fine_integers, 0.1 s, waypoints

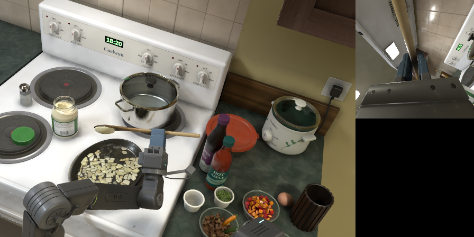R 390 -177 290, 80 18 58, 60 -12 -79, 16. Camera -393 -292 1060, 75 7 -66, 23 -96 16
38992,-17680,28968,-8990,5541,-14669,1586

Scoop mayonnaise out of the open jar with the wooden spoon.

38984,-17749,28909,-8946,5571,-14687,49
